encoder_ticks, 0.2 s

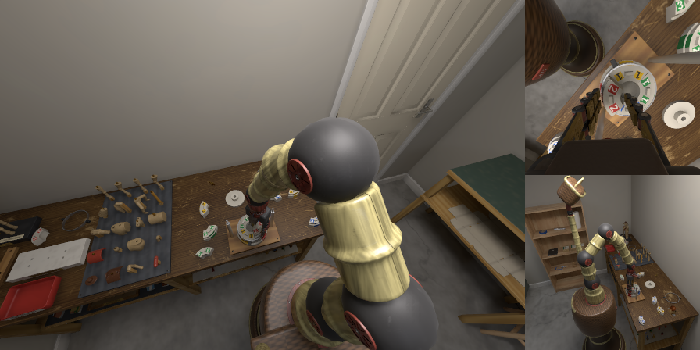R joints -17 -3 42 118 1 23 -119, 383 112 944, 0 0 -100, 69 72 0, 50. Torso joints 282. Base. Head -13 52. Camera 49 176 1766, 59 -14 -79, -23 -97 0
1850,2014,2521,3388,2054,2312,689,50,282,0,0,2048,1895,2641

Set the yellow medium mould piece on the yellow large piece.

1845,1979,2485,3398,2052,2375,718,62,282,0,0,2048,1895,2641
